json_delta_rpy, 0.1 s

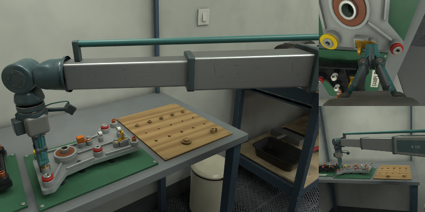R 872 -508 81, 0 0 -100, -13 99 0, 0. Base. Camera 916 139 464, -50 -78 -38, -84 54 -1

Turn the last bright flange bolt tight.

{"arm": {"position": {"x": 1.0, "y": 0.2, "z": -0.1}, "rotation": {"roll": 0.0, "pitch": 0.0, "yaw": -11.5}}}
